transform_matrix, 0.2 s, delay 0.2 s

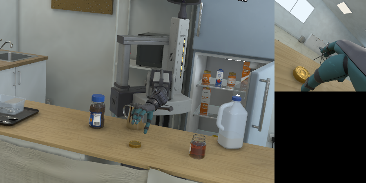R 631 -425 76, 33 -48 -81, 41 -70 58, 92, tips 25 -1 125, 24 106 118, 6 107 123, -9 34 84, -20 35 78. Camera 2077 -1174 670, -87 43 -25, 43 90 8
matrix: 0.847 0.414 0.333 0.631 0.530 -0.701 -0.477 -0.425 0.035 0.581 -0.813 0.076; gripper: 0.092; thumb: 0.025 -0.001 0.125; index: 0.024 0.106 0.118; middle: 0.006 0.107 0.123; ring: -0.009 0.034 0.084; little: -0.020 0.035 0.078

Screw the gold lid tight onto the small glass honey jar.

matrix: 0.844 0.448 0.296 0.635 0.537 -0.717 -0.445 -0.429 0.013 0.534 -0.845 0.073; gripper: 0.088; thumb: 0.015 -0.003 0.122; index: 0.024 0.098 0.121; middle: 0.007 0.098 0.123; ring: -0.009 0.032 0.078; little: -0.018 0.032 0.070
